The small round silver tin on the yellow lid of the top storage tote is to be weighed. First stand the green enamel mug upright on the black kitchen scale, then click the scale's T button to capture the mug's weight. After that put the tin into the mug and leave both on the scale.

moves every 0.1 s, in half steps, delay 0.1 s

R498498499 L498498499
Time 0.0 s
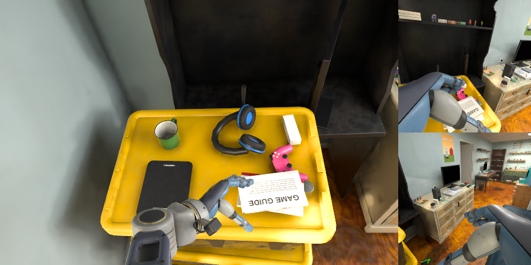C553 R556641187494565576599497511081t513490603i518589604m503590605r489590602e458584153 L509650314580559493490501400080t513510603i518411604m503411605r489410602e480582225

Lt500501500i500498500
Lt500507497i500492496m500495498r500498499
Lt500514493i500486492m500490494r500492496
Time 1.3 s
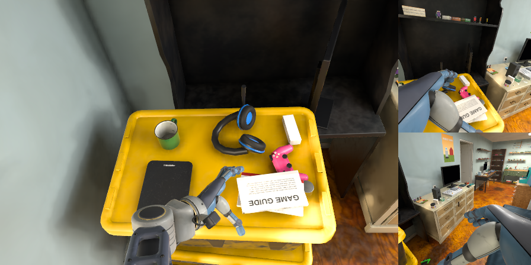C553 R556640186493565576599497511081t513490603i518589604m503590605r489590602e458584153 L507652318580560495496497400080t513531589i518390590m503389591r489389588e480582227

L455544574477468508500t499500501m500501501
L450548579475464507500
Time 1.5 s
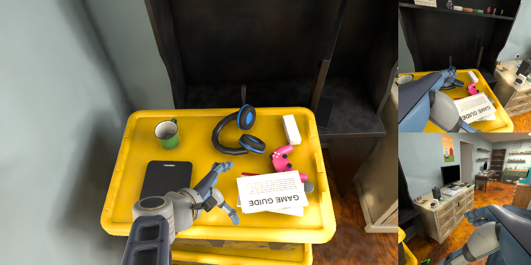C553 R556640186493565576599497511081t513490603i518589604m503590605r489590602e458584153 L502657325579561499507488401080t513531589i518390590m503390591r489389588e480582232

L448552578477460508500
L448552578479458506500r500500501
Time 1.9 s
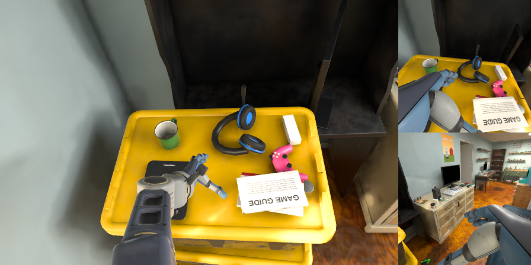C553 R556640186493565576599497511081t513490603i518589604m503590605r489590602e458584153 L491668342575566510536473411080t512531590i518391590m503390592r489390588e479584248

L441554572487458509500t500498501
L441554572491456510500t500496503i500502502m500502501
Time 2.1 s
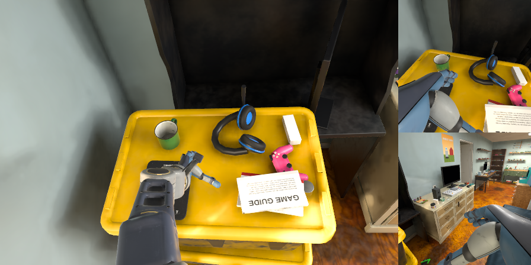C553 R556640187493565576599497511081t513490603i518589604m503590605r489590602e458584153 L485675351570569517550469419080t512530590i518391590m503390592r489390589e478586256

L440552570495456511500t500499501i500500501m500501501
L440552570497458512500t500497503i500502502m500502501
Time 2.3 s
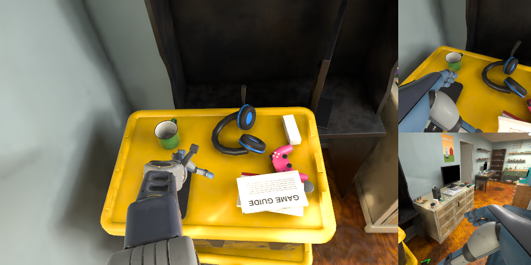C553 R556640187493565576599497511081t513490603i518589604m503590605r489590602e458584153 L476682361562573528566469432080t512527592i518392591m503391592r489391589e479590268

L438552569499458512500t500501500i500501500m500500501
L437554567502456515500t500502499r500501501
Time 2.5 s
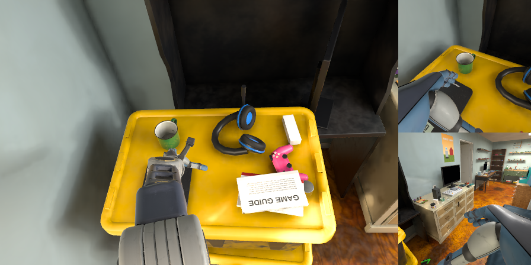C553 R556640187493565576599497511081t513490603i518589604m503590605r489590602e458584153 L471687366557575534575471440080t512527593i518392592m503392593r489391589e480592272

L435552564506454516500
L435552564510454515500t500501499i500499500m500501500e478550567
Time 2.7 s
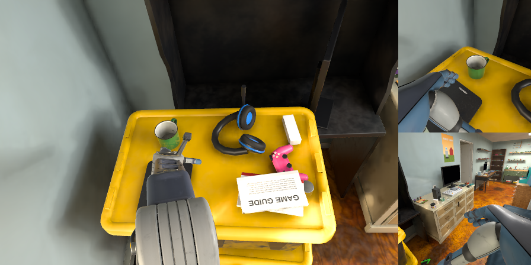C553 R556640187493565576599497511081t513490603i518589604m503590605r489590602e458584153 L464693374546578543585476453080t512528592i518393591m503391593r489391590e482597280

L435552564514454517500i500500501e464556566
L435548566522454517500
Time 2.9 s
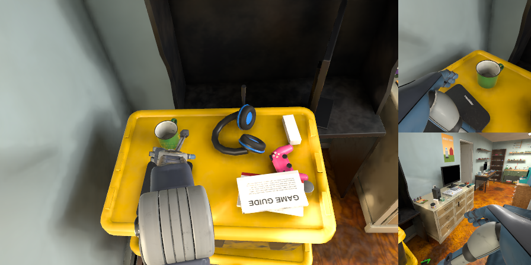C553 R556641187493565576599497511081t513490603i518589604m503590605r489590602e458584153 L457699381533578553593483468080t512529592i518392591m503392593r489392590e480602287

L443542565527460514500
L455534560531468513500
